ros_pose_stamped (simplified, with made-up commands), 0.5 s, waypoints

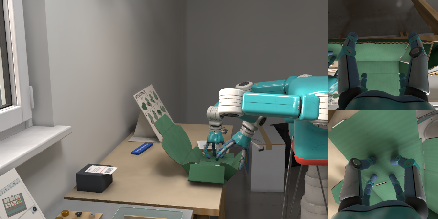R 463 -152 765, 0 0 -100, -31 95 0, 46, tips 0 -30 123, 30 0 123, 0 29 123, -29 0 123. L 377 38 826, 47 0 -88, -60 73 -33, 126, tips 0 73 123, 73 0 123, 0 -73 123, -73 0 123. Base. Camera 280 1746 1410, 22 -95 -21, -98 -22 -1
right_pose: {position: {x: 0.4631, y: -0.1515, z: 0.7651}, orientation: {x: 0.156, y: -0.988, z: -0.002, w: 0.001}}
right_gripper: {position: 0.0457}
right_thumb: {thumb_x: 0.0000, thumb_y: -0.0298, thumb_z: 0.1230}
right_index: {index_x: 0.0297, index_y: 0.0000, index_z: 0.1230}
right_middle: {middle_x: 0.0000, middle_y: 0.0292, middle_z: 0.1231}
right_ring: {ring_x: -0.0295, ring_y: 0.0000, ring_z: 0.1229}
left_pose: {position: {x: 0.3769, y: 0.0381, z: 0.8262}, orientation: {x: -0.354, y: 0.903, z: -0.091, w: 0.226}}
left_gripper: {position: 0.1261}
left_thumb: {thumb_x: 0.0000, thumb_y: 0.0726, thumb_z: 0.1234}
left_index: {index_x: 0.0728, index_y: 0.0000, index_z: 0.1230}
left_middle: {middle_x: 0.0000, middle_y: -0.0730, middle_z: 0.1233}
left_ring: {ring_x: -0.0731, ring_y: 0.0000, ring_z: 0.1229}
base: {forward: 0.0000, left: 0.0000, turn_left: 0.000}

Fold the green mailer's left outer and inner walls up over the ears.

right_pose: {position: {x: 0.4625, y: -0.1526, z: 0.7569}, orientation: {x: 0.155, y: -0.988, z: -0.001, w: 0.004}}
right_gripper: {position: 0.0493}
right_thumb: {thumb_x: 0.0000, thumb_y: -0.0304, thumb_z: 0.1239}
right_index: {index_x: 0.0327, index_y: 0.0000, index_z: 0.1250}
right_middle: {middle_x: 0.0000, middle_y: 0.0327, middle_z: 0.1241}
right_ring: {ring_x: -0.0349, ring_y: 0.0000, ring_z: 0.1245}
left_pose: {position: {x: 0.4134, y: 0.0373, z: 0.8178}, orientation: {x: -0.364, y: 0.926, z: -0.035, w: 0.090}}
left_thumb: {thumb_x: 0.0000, thumb_y: 0.0720, thumb_z: 0.1235}
left_index: {index_x: 0.0721, index_y: 0.0000, index_z: 0.1231}
left_middle: {middle_x: 0.0000, middle_y: -0.0729, middle_z: 0.1234}
left_ring: {ring_x: -0.0730, ring_y: 0.0000, ring_z: 0.1230}
